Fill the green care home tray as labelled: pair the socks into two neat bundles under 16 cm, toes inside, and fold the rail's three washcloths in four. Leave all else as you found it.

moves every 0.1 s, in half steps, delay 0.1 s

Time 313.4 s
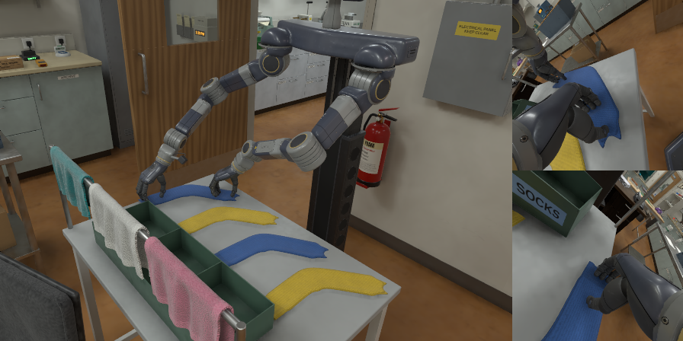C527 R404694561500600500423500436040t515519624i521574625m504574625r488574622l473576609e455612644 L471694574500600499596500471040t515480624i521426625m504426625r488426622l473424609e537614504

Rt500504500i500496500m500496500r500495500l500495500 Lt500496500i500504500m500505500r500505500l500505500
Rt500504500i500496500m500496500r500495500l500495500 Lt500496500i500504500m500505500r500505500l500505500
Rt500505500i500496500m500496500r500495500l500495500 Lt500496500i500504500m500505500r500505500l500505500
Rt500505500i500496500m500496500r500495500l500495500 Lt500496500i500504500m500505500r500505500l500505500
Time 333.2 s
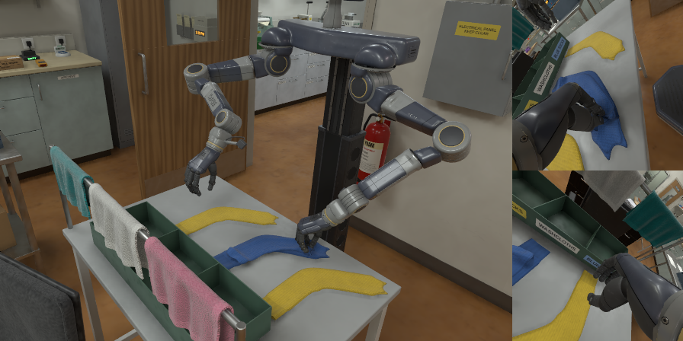C527 R458660522500600500427500431033t515523624i521570625m504571625r487571622l472573609e443590608 L545693496500600500596500471000t512462626i521450625m504448626r487453622l472451609e631595487

R497500508
R500500503
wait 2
L499498502
L496492502500498500500e498500499
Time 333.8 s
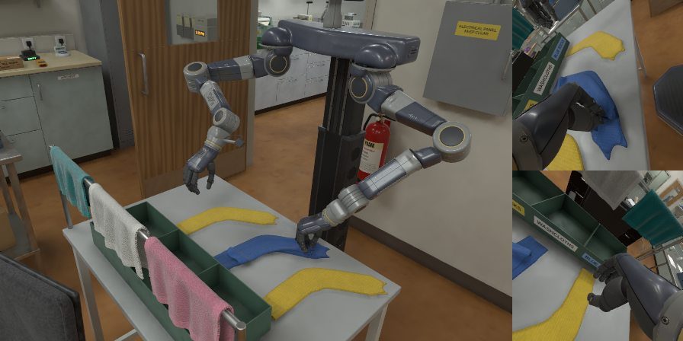C527 R457660523500600500428500431033t515523624i521570625m504571625r487571622l472573609e443590611 L545693496500600500596500471000t512462626i521450625m504448626r487453622l472451609e631595487

L490482503500496500500e503502502
L484472501500492500500e506500505
L477466500500488500500e503500502
L470464500500484500500
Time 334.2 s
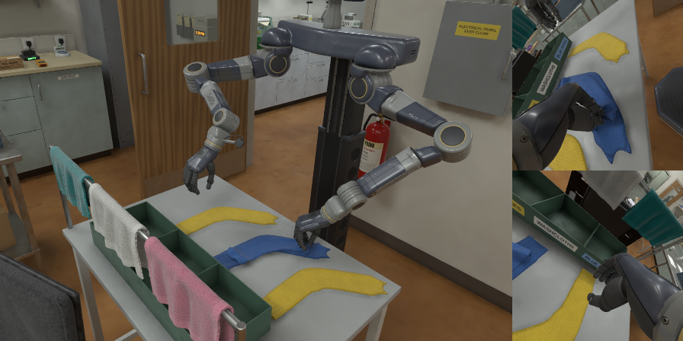C527 R457660523500600500428500431033t515523624i521570625m504571625r487571622l472573609e443590611 L543690496500600500597500474000t512462625i521450625m504448626r487453622l472451609e631595488

L463466500500482500500
L458468499500480500500
L458476499500480500500
L458484499499480502500
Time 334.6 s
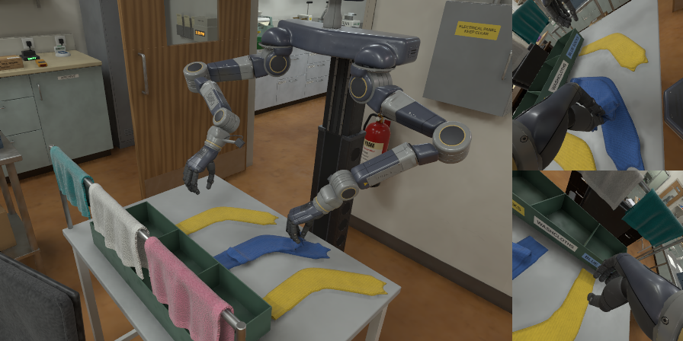C527 R457660523500600500428500431033t515523624i521570625m504571625r487571622l472573609e443590611 L535683495500600500599499487000t512462625i521450625m504447626r487453622l472451609e630597487

L458488499499478502500
L460490497500478500500
L460494497500480500500
L460496497499480502500
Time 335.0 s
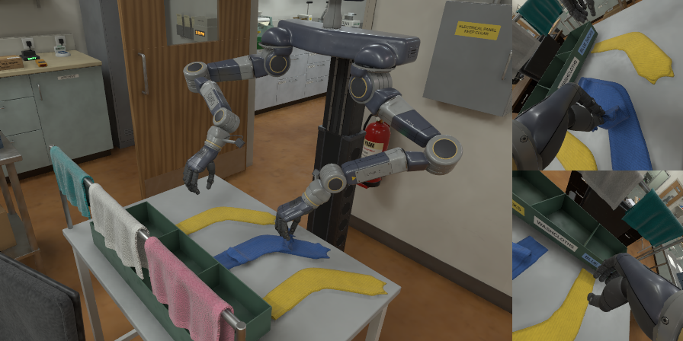C527 R457660523500600500428500431033t515523624i521570625m504571625r487571622l472573609e443590611 L526680494500600500600500503000t512462625i521450625m504447626r487453622l472451609e627608491

L458502499499480502500
L458506499500480500500
L460512500500480500500
L461516498500480500500
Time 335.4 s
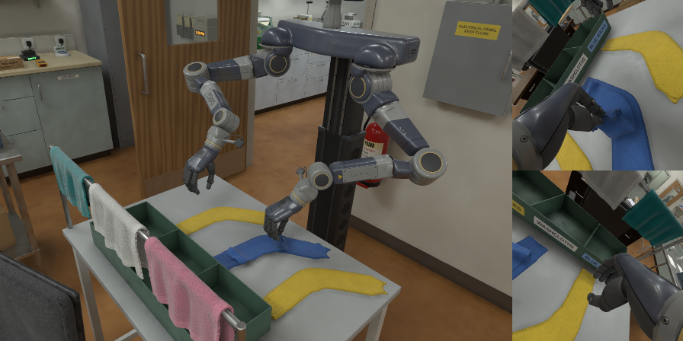C527 R457660523500600500428500431033t515523624i521570625m504571625r487571622l472573609e443590611 L516681493500600500598500520000t511462625i521451625m504447626r487453622l472451609e618622496

L464522498497482500500
L468526499497484500500
L474528501500486500500
L482528501500490500500
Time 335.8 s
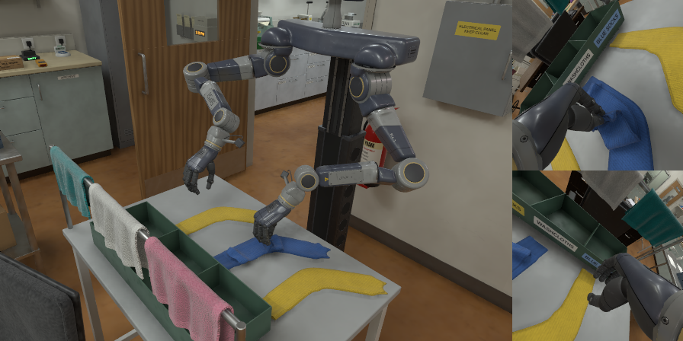C527 R457660523500600500428500431033t515523624i521570625m504571625r487571622l472573609e443590611 L509685492500600500595500531000t511462625i521451625m504447626r487453622l472451609e612629500

L489520502499494502500
L494510501499496502500
L498504499
hold
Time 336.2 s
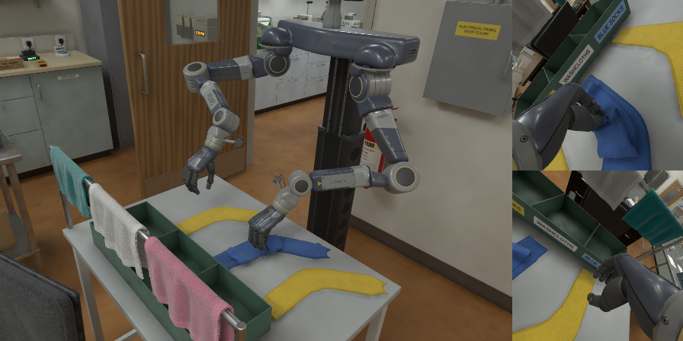C527 R457660523500600500428500431033t515523624i521570625m504571625r487571622l472573609e443590611 L506690492500600500593500537000t511462625i521451625m504447626r487453622l472451609e609633503

L502500501
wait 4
L502498501
hold
hold
L500498500t506473490i499513495
L498498499t505483494i500504498m500501498r499493501l499494501
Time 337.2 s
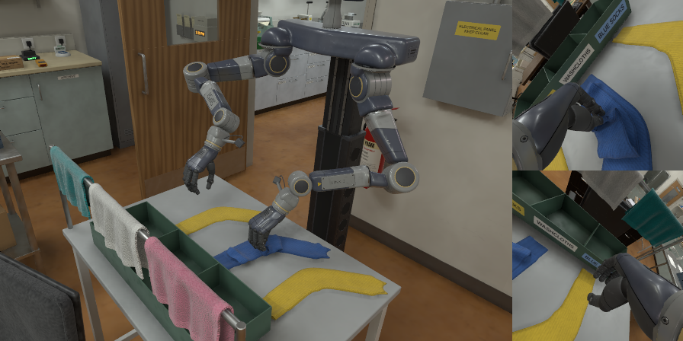C527 R457660523500600500428500431033t515523624i521570625m504571625r487571622l472573609e443590611 L506690492500600500593500537000t511462625i521451625m504447626r487453622l472451609e609633503

L497498500t504503499i499487502m499488500r499483501l498482501
L497498500t503518499i499476501m500481500r499476500l500475500
L497498500t503522499i498477500m500485499r500483499l501482499
L497498500i499485498m500489499r501491499
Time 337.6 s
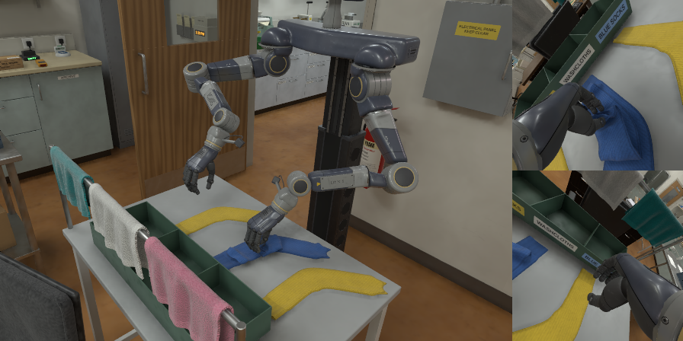C527 R457660523500600500428500431033t515523624i521570625m504571625r487571622l472573609e443590611 L505690492500600500593500537022t515470625i522434627m504432626r486433623l471430610e608633503

L497498500t500506500i499495499r501494499l501496499
L497498500
Li500501500
hold
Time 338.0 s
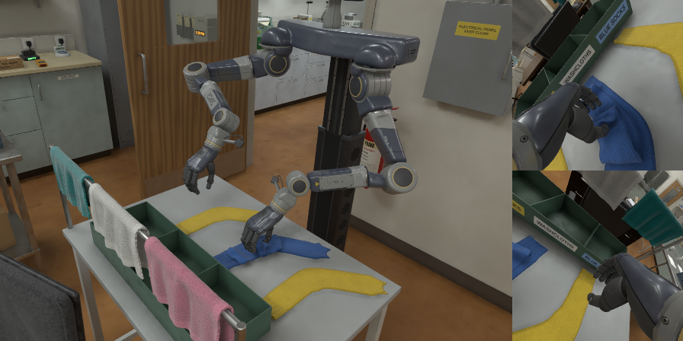C527 R457660523500600500428500431033t515523624i521570625m504571625r487571622l472573609e443590611 L504690491500600500593500537041t515481624i521426625m504425625r487425621l472423609e607633503

L502498501
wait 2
L502496501
L502490501
L502480501
L500472503e498490483
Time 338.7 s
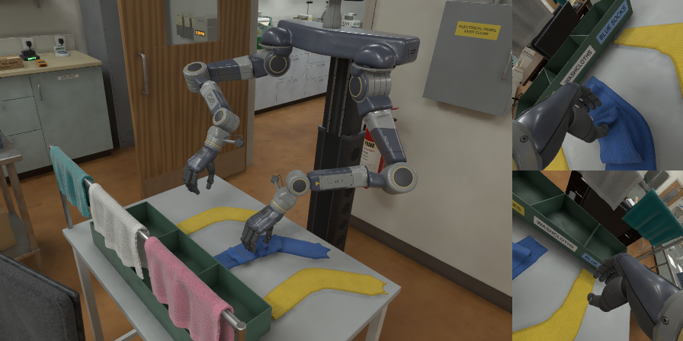C527 R457660523500600500428500431033t515523624i521570625m504571625r487571622l472573609e443590611 L504688491500600500593500537040t515481624i521426625m504425625r487425621l472423609e607633502

L500468503e498488483
L502468501500502500500
L510474500500510500500
L520480503499516502500
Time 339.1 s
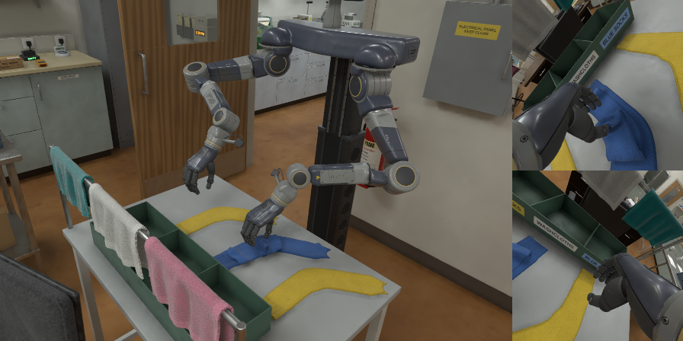C527 R457660523500600500428500431033t515523624i521570625m504571625r487571622l472573609e443590611 L504682491500600500593500536040t515481624i521426625m504425625r487425621l472423609e608629498

L533484502499520502500
R502498501 L545486504502520501500
L555490504502518501500
L561492506499520502500
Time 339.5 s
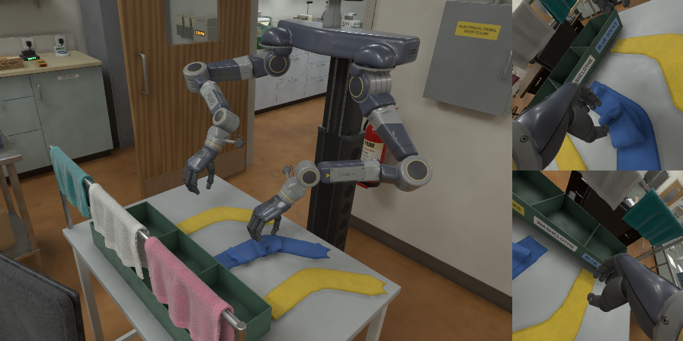C527 R457660523500600500428500431033t515523624i521570625m504571625r487571622l472573609e443590611 L510679492499600500597501523040t515481624i521426625m504425625r487425621l472423609e615624496

L565492506499520502500
L566492505502520501500
L565494504502520501500
L565498504500518500500
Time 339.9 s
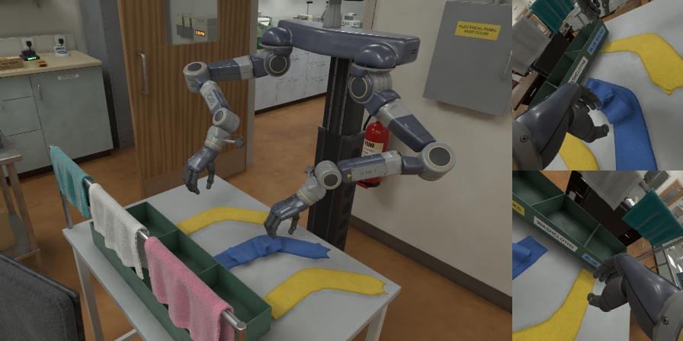C527 R457660523500600500428500431033t515523624i521570625m504571625r487571622l472573609e443590611 L524677493497600499600503509040t515481624i521426625m504425625r487425621l472423609e628612494

L561500506500516500500
L556502505500516503500
L559508504500516503500
L563514502502512501500
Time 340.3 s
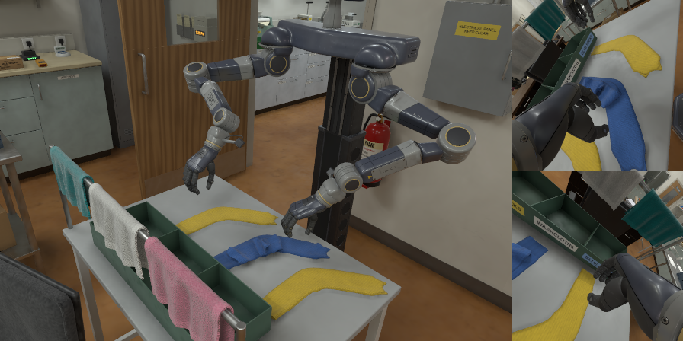C527 R457660523500600500428500431033t515523624i521570625m504571625r487571622l472573609e443590611 L537677493496600500600504496040t515481624i521426625m504425625r487425621l472423609e637597493

L562520501502512501500
L558524503500512503500
L546528505500514503500
L535530506500514503500
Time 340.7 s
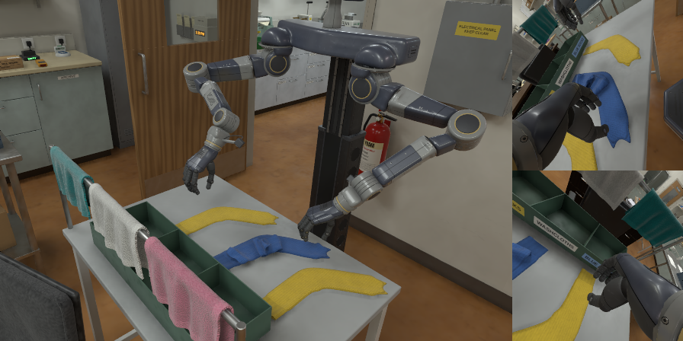C527 R457660523500600500428500431033t515523624i521570625m504571625r487571622l472573609e443590611 L550682493494600501599506487040t515481624i521426625m504425625r487425621l472423609e643591498

L520530503499510502500
L509530502500506500500
L502530501
L499526502
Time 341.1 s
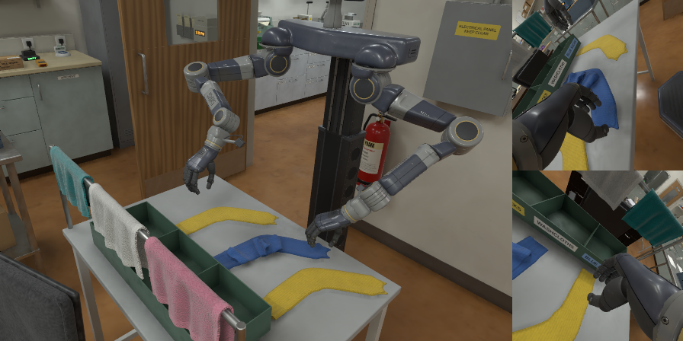C527 R457660523500600500428500431033t515523624i521570625m504571625r487571622l472573609e443590611 L556689494493600501598507479040t515481624i521426625m504425625r487425621l472423609e646599505

L500518503
L500510503
hold
hold
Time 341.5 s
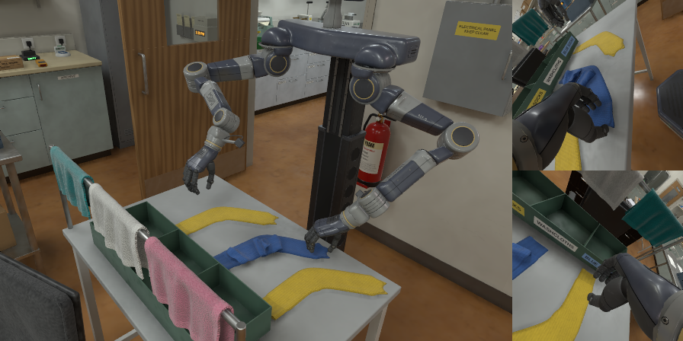C527 R457660523500600500428500431033t515523624i521570625m504571625r487571622l472573609e443590611 L555693494493600502598507479040t515481624i521426625m504425625r487425621l472423609e645602506

L502498501
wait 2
L500502503
L500504503
L500506503
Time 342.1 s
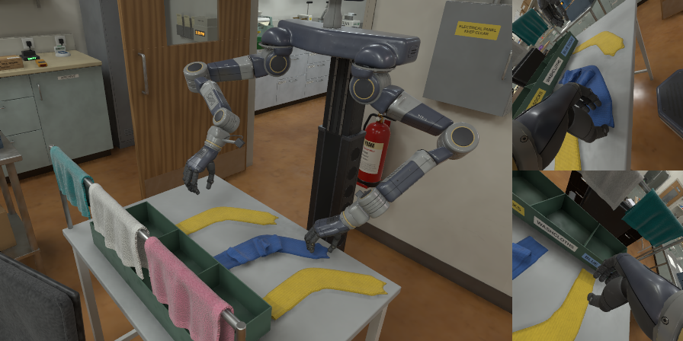C527 R457660523500600500428500431033t515523624i521570625m504571625r487571622l472573609e443590611 L555693494493600502598507479040t515481624i521426625m504425625r487425621l472423609e645603506

L502506501
hold
hold
L499504502t500496500i500504500m500504500r500504500l500505500
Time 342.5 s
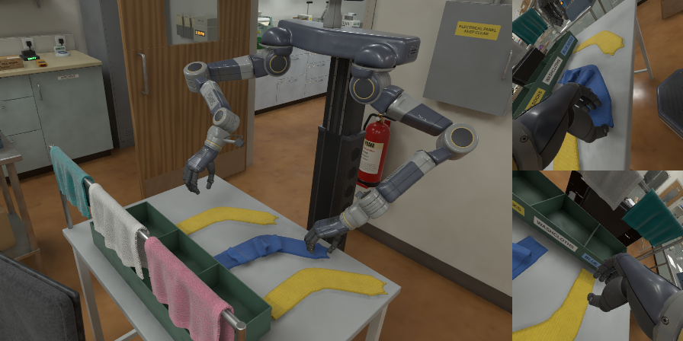C527 R457660523500600500428500431033t515523624i521570625m504571625r487571622l472573609e443590611 L555694494493600502598507479040t515481624i521426625m504425625r487425621l472423609e645603506

L496504502t500495500i500505500
L495504504i500505500m500504500r500504500l500505500
L492504504i500505500m500504500r500504500l500505500
L492504504t499494500i500505500m500504500r500504500l500505500e495502494
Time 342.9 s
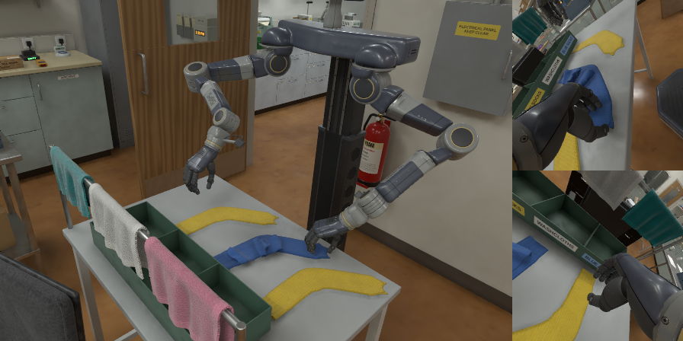C527 R457660523500600500428500431033t515523624i521570625m504571625r487571622l472573609e443590611 L555694494494600501598506479035t516480625i521430625m504429625r487429621l472428609e644603505

L492504504i500505500m500504500r500504500l500505500
L494504505t500493499i500505500m500504500r500504500l500505500
L494504505t500492499i500505500m500504500r500504500l500505500
L494504505i500505500m500504500r500504500l500505500
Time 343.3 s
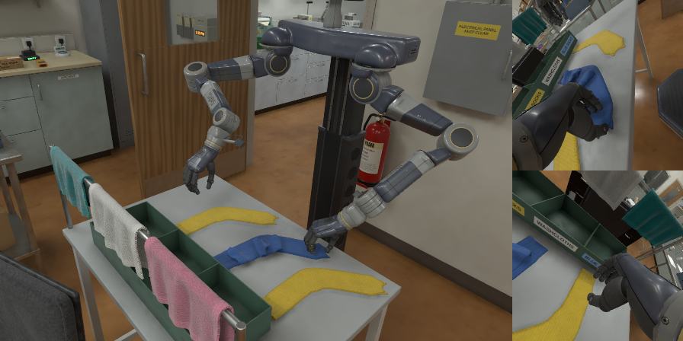C527 R457660523500600500428500431033t515523624i521570625m504571625r487571622l472573609e443590611 L554694494494600501598506479028t515478625i521437625m504434625r487434621l472435609e643602503

L492502504i500505500m500504500r500504500l501505500
L492502504t500495500i500505500m500504500r500504500l501505500
L494502505t500495500i500505500m500504500r500504500l500505500
L494502505t500495500i500505500m500504500r500504500l500505500
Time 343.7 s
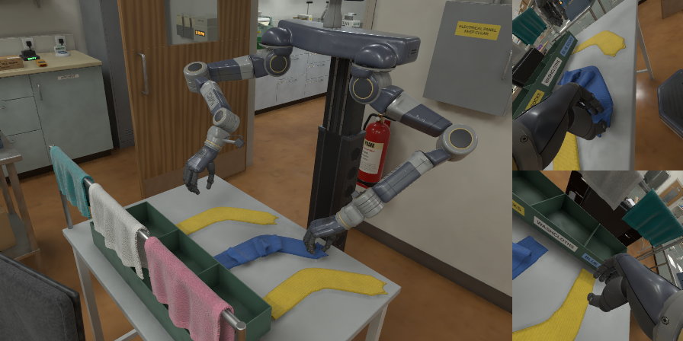C527 R457660523500600500428500431033t515523624i521570625m504571625r487571622l472573609e443590611 L552694494494600502598506479017t515473624i521443626m504439625r487439621l473441609e642602503

L495502504t500494500i500506500m500504500r500504500l500505500
Lt500494500i500506499m500504500r500505500l500505500
L498502503t500494499i500506498m500504500r500505500l500505500
Lt500493500m500505501r500505500
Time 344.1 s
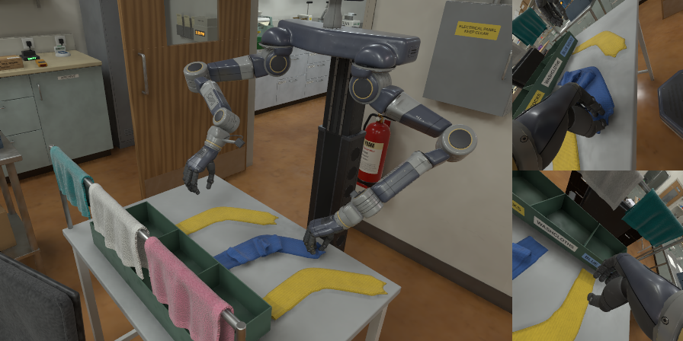C527 R457660523500600500428500431033t515523624i521570625m504571625r487571622l472573609e443590611 L551694494494600502598507479007t515468625i521449626m504444625r487444621l472448609e642603502

Lt500493499m500505500r500505500
Lt500493500m500505500r500505500
Lt500492499m500505499r500504500
Lt500491499
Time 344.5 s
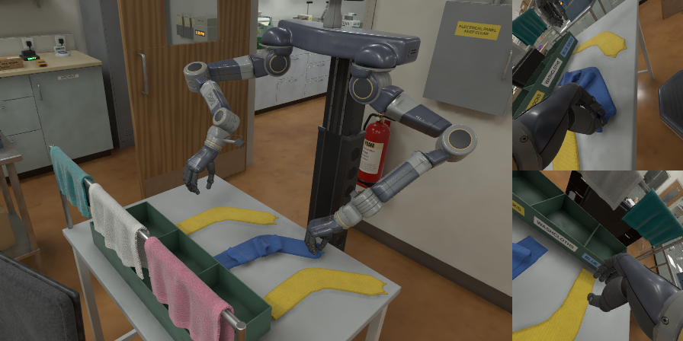C527 R457660523500600500428500431033t515523624i521570625m504571625r487571622l472573609e443590611 L551694495493600502598507479000t515465626i521451625m504450626r487451622l472451609e642603502

L499500502t501491498i499501500m500502499
L497496500498498499500t502483495i499506498m501504498
L493486502498496496500t503476491i499511496m501507497
L489476504499496494500t503474489i499513495m501508496
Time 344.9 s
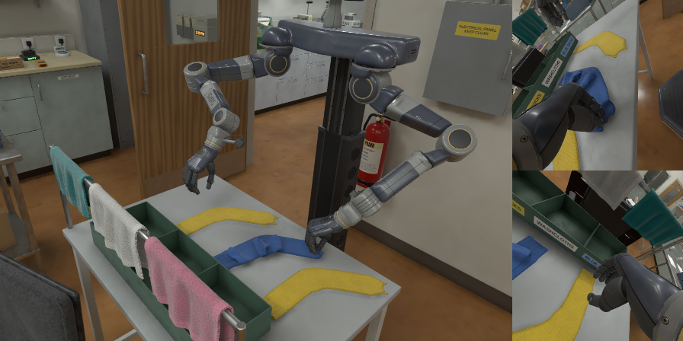C527 R457660523500600500428500431033t515523624i521570625m504571625r487571622l472573609e443590611 L551694494494600501598506479000t515463626i521449626m504450626r487453622l472451609e642602501

L483468502499494492500t503474489
L474464501499490492500i497513495m501509496e470454447
L466460502498488496500t503475490e481484476
L462460504500484500500m500510495
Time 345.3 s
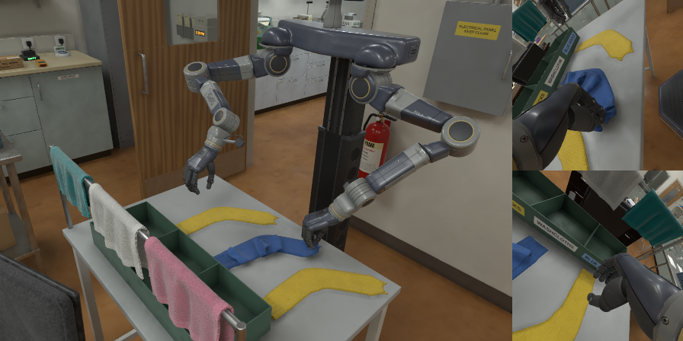C527 R457660523500600500428500431033t515523624i521570625m504571625r487571622l472573609e443590611 L547688494500600500599500484000t515460625i523452625m505450627r487453622l472451609e637593491

L460464503500482500500
L457468500500482500500
L454474498500482500500
L453482500500482500500t503476490
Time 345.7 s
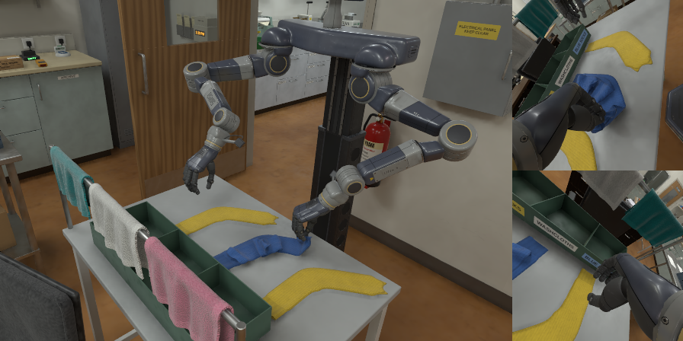C527 R457660523500600500428500431033t515523624i521570625m504571625r487571622l472573609e443590611 L537679494500600500600500498000t514459625i522451625m503449627r487453622l472451609e635601493

L452486501500480500500
L452486501499480502500
L452488501499480502500
L452492501500480500500
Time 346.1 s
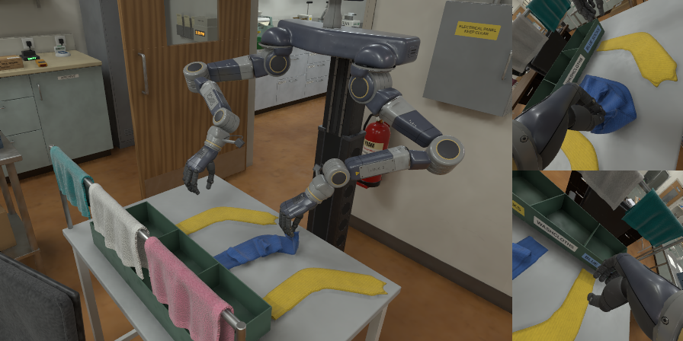C527 R457660523500600500428500431033t515523624i521570625m504571625r487571622l472573609e443590611 L528676494500600500599500511000t514459625i522451625m503449627r487453622l472451609e631610495

L450498500498480499500
L450504500498480499500
L450510500499482502500
L450514500499482502500
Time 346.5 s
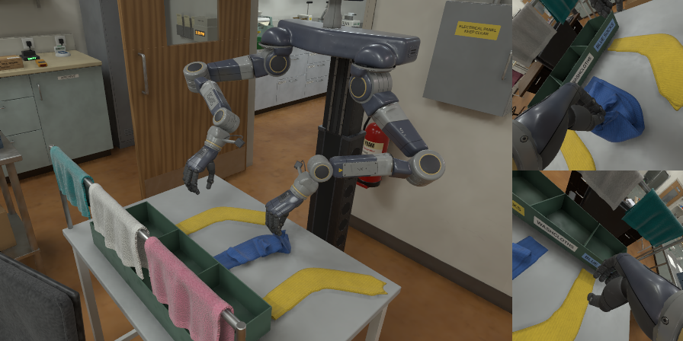C527 R457660523500600500428500431033t515523624i521570625m504571625r487571622l472573609e443590611 L517676493501600500597499526000t514459625i522451625m503449627r487453622l472451609e620622498

L454518501500480500500
L459520502500482500500
L466526502499486502500
L473532500499488502500
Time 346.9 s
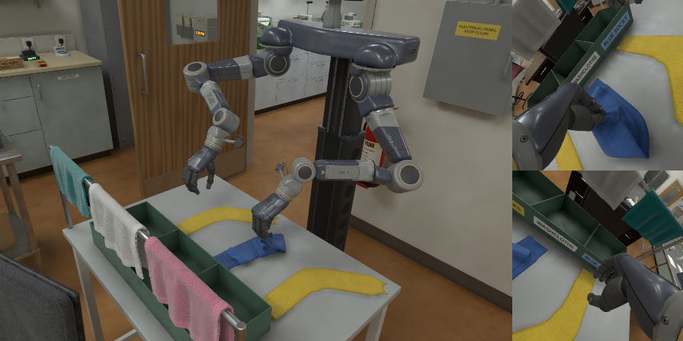C527 R457660523500600500428500431033t515523624i521570625m504571625r487571622l472573609e443590611 L506680493500600500592499539000t514459625i522452625m503449627r487453622l472451609e609631502

L480530500499492502500
L486524502500494500500
L492516501e486506502
L496510502499498502500e491502498
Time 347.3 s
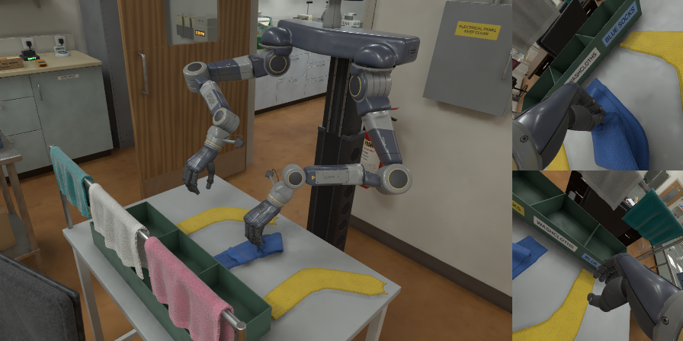C527 R457660523500600500428500431033t515523624i521570625m504571625r487571622l472573609e443590611 L501686493500600500589500545000t514458625i522452625m503449627r487453622l472451609e604636505

hold
hold
L502498501500500500500
hold
hold
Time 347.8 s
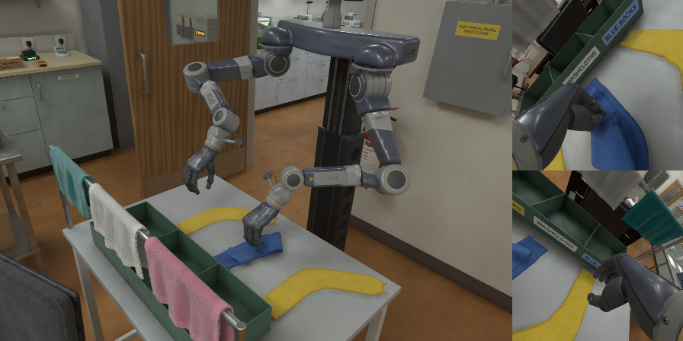C527 R457660523500600500428500431033t515523624i521570625m504571625r487571622l472573609e443590611 L501688493500600500589500546000t514458625i522452625m503449627r487453622l472451609e603636505

hold
L497500500t503479491i498510495m502509495r500499500l500499500
L494500498t502491496i499500500m501500497r499492501l499494501
L492500497t501509499i500486501m501489498r500486501l498484501
L494500495t501518500i500481500m500484498r500478501l500482500
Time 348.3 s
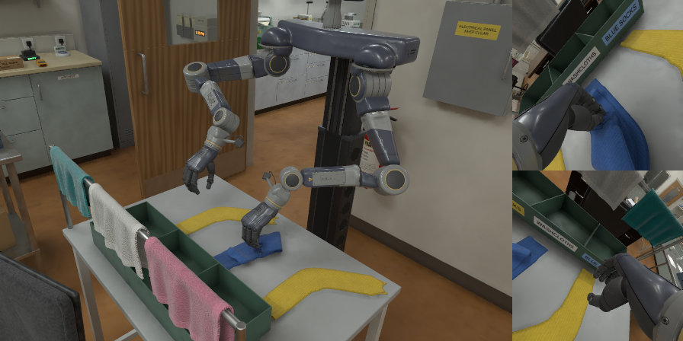C527 R457660523500600500428500431033t515523624i521570625m504571625r487571622l472573609e443590611 L500688492500600500589500546000t515457624i522449626m503446627r487448622l472447610e602636505

L494500495t500521501i500483500m501484499r501485500
L492498497t500512501i499490499m500491500r501492499l501493499
L492498497t500504500m500497500r500498499l501495499
L494500498
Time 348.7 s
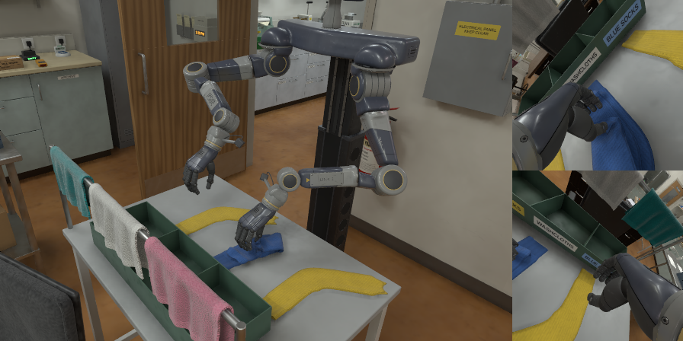C527 R457660523500600500428500431033t515523624i521570625m504571625r487571622l472573609e443590611 L498688491500600500589500546030t515476624i521431625m504430625r488431622l472431609e601636504

L494500495
L494500495
L492500497
L494500498
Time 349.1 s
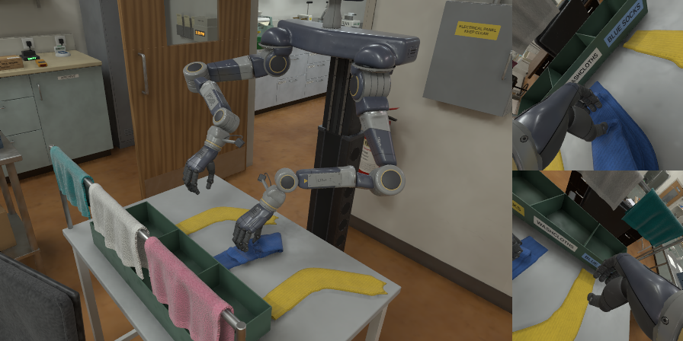C527 R457660523500600500428500431033t515523624i521570625m504571625r487571622l472573609e443590611 L496688490500600500589500546031t515476624i521430625m504430625r487430622l473428609e599635503

L496498499
hold
hold
hold
L498486499
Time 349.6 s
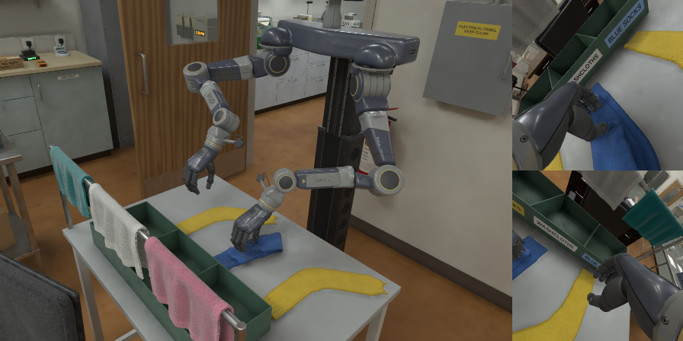C527 R457660523500600500428500431033t515523624i521570625m504571625r487571622l472573609e443590611 L495688490500600500589500546031t515476624i521430625m504430625r487430622l473428609e598635502

L496474495
L492470491500496500500
L487470488500494500500
L485478486500488500500
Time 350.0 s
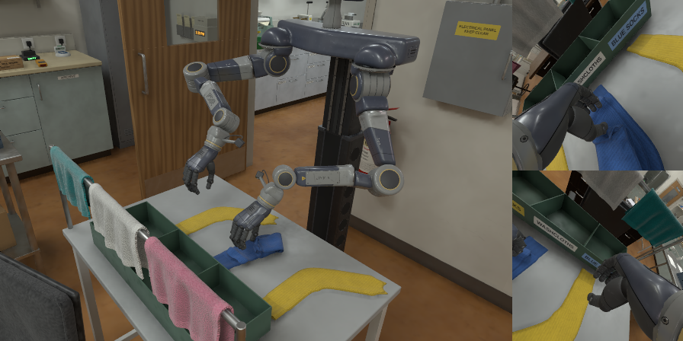C527 R457660523500600500428500431033t515523624i521570625m504571625r487571622l472573609e443590611 L494684488500600500588500547031t515476624i521430625m504430625r487430622l473428609e596634500

L484488485500482500500
L483496482500480500500
L483498482498482499500
L486496485497486500500
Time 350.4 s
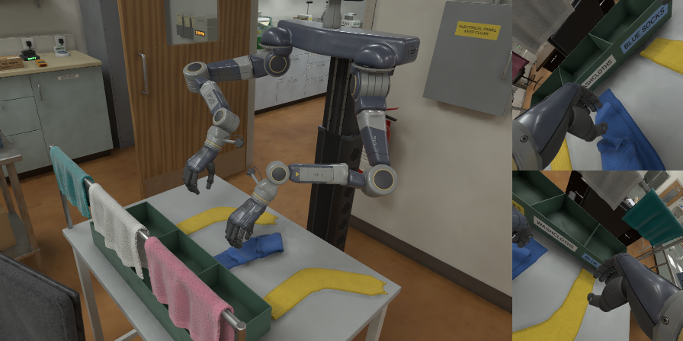C527 R457660523500600500428500431033t515523624i521570625m504571625r487571622l472573609e443590611 L490681485500600500582500557031t515476624i521430625m504430625r487430622l473428609e591634499

L493496490499490502500
L496498495500494500500
L500500500500498500500
hold
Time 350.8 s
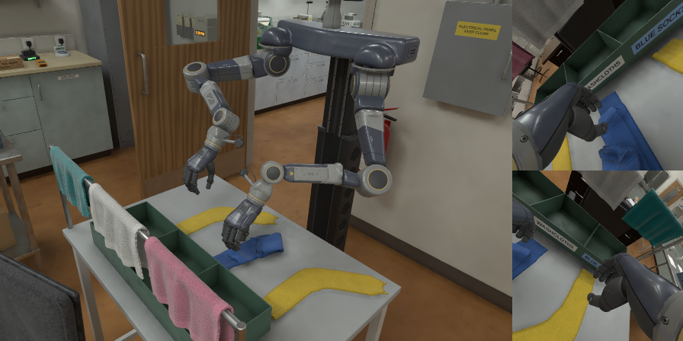C527 R457660523500600500428500431033t515523624i521570625m504571625r487571622l472573609e443590611 L488681482500600500577500564031t515476624i521430625m504430625r487430622l473428609e587634499

hold
L498504496t500496500i500503500m500504500r500504500l500504500
L493512490
L491518486i500504500e488492489
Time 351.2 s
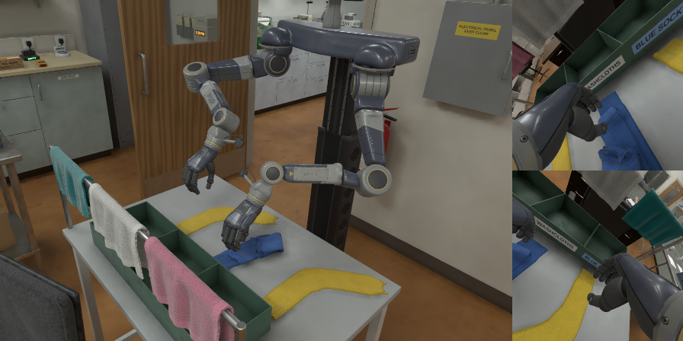C527 R457660523500600500428500431033t515523624i521570625m504571625r487571622l472573609e443590611 L487682481500600500577500564027t515474624i521432625m504432625r487432622l472430609e587634499

L492524487t500496499i500501500
L496528492t500499500i500501500
L498530499t500495499i500502500m500501500
L502526501t500501500i500501500
